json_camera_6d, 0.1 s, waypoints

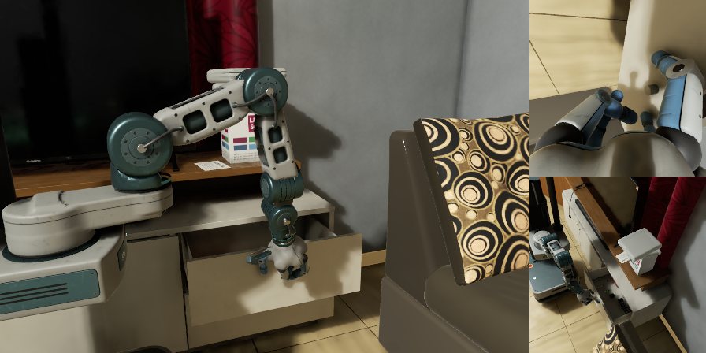R 74 278 1078, 15 76 64, 35 -64 68, 32, tips 0 28 121, 81 0 158, 0 80 158, 0 0 150. Camera 656, -2 -97 -25
{"arm": {"position": [0.074, 0.278, 1.078], "rotation": [-0.922, -0.122, 0.366, 0.355, -0.642, 0.679], "gripper": 0.032, "thumb": [0.000, 0.028, 0.121], "index": [0.081, 0.000, 0.158], "middle": [0.000, 0.080, 0.158], "ring": [0.000, 0.000, 0.150]}}

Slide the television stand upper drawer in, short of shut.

{"arm": {"position": [0.067, 0.273, 1.098], "rotation": [-0.921, -0.126, 0.369, 0.359, -0.645, 0.675], "gripper": 0.039, "thumb": [0.000, 0.028, 0.121], "index": [0.092, 0.000, 0.155], "middle": [0.000, 0.087, 0.156], "ring": [0.000, 0.000, 0.150]}}
